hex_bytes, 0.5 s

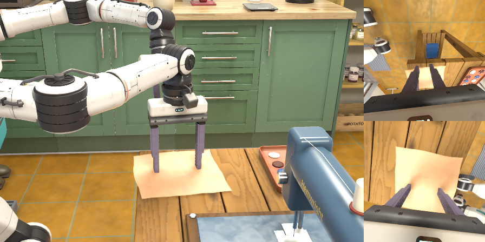R -9 512 916, 0 100 0, -98 0 -19, 90. L -34 451 1061, 8 91 -40, 98 0 20, 35. Camera 1325, 0 40 92, 100 0 0

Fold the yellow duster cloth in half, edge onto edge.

8678037627FF7E37E46037B47FD84F800800800BA7
